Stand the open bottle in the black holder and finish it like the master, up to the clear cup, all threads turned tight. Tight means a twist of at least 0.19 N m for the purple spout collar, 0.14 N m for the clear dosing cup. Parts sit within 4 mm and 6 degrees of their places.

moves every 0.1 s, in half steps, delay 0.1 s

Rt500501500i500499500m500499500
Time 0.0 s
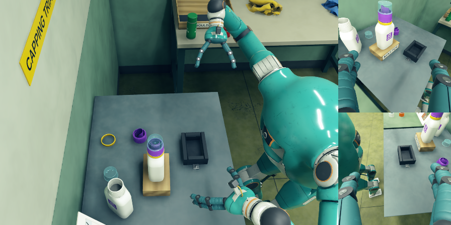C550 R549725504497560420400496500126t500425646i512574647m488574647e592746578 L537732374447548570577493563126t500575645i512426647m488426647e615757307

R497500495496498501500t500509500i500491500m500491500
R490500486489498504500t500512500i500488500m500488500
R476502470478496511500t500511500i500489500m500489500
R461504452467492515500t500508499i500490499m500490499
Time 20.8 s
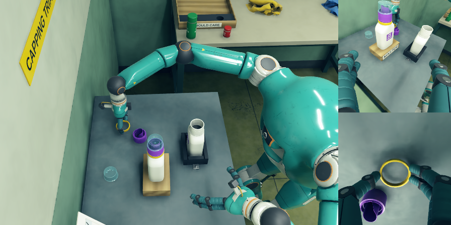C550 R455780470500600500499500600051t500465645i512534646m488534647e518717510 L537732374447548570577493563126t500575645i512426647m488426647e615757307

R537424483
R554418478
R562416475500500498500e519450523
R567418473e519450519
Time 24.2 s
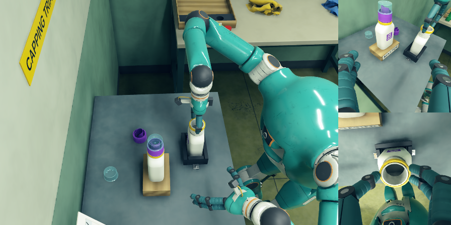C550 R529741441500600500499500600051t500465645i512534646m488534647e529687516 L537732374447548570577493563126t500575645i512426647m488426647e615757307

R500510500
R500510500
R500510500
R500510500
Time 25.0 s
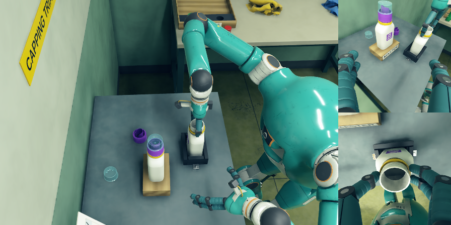C550 R529746441500600500499500600051t500465645i512534646m488534647e528689516 L537732374447548570577493563126t500575645i512426647m488426647e615757307

R500510500
hold
hold
R500500500
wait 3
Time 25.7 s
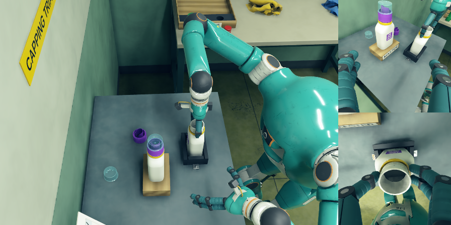C550 R529747441500600500499500600051t500465645i512534646m488534647e528689516 L537732374447548570577493563126t500575645i512426647m488426647e615757307

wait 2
R500500500500498500500t500506499i500495499m500495499
R500500500500496500500t500501500i500499500m500499500
R500502500500496500500t500499500i500501500m500501500
R500500500t500497500i500503500m500503500
R498492500t500496500i500504500m500504500
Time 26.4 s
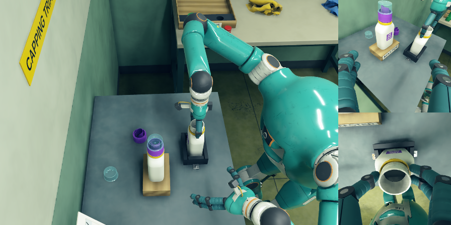C550 R529747441500600500497500600054t500464646i512535647m488535647e528690516 L537732374447548570577493563126t500575645i512426647m488426647e615757307

R496482499500498500500t500493500i500508500m500507500
R486466498498490502500t500489500i500512500m500511500
R472456498497480508500
R450462499491462521500i500506500
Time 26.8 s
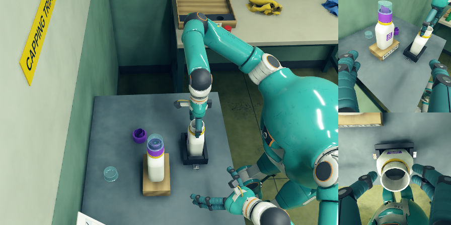C550 R527743441500600500493500600067t500457646i512542647m488542647e528689516 L537732374447548570577493563126t500575645i512426647m488426647e615757307

R431478500487448532500
R429496504488444541500
R430508506489444547500e513516550
R430520510497440550500
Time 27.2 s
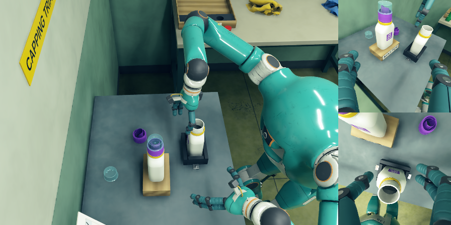C550 R514738441480597489459502591079t500451646i512548647m488547647e530691522 L537732374447548570577493563126t500575645i512426647m488426647e615757307

R429528518507438550500
R424540525520434539500
R421548531534430527500
R425552531541432510500e492520501
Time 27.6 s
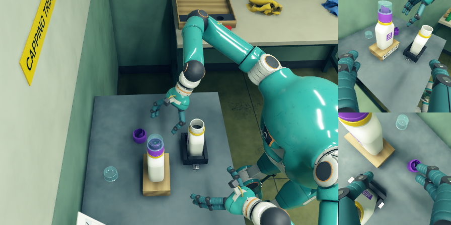C550 R497744444457587478424478561079t500451646i512548647m488548647e531697532 L537732374447548570577493563126t500575645i512426647m488426647e615757307

R431550532543438494500e485514482
R436550533541440486500e478514468
R442550534535442481500e478520470
R451552531527446484500
